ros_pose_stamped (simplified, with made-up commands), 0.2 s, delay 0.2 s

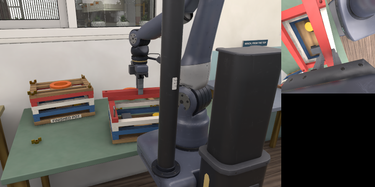R 287 111 239, 0 1 -100, -99 13 0, 27. Base. Camera -546 417 549, 88 -33 -34, -35 -94 0
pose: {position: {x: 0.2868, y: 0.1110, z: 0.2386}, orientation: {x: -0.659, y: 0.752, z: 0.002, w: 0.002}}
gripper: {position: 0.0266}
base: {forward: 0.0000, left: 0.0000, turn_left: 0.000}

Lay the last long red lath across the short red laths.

pose: {position: {x: 0.2627, y: 0.0846, z: 0.2094}, orientation: {x: -0.650, y: 0.760, z: 0.001, w: 0.000}}
gripper: {position: 0.0001}
base: {forward: 0.0000, left: 0.0001, turn_left: 0.000}
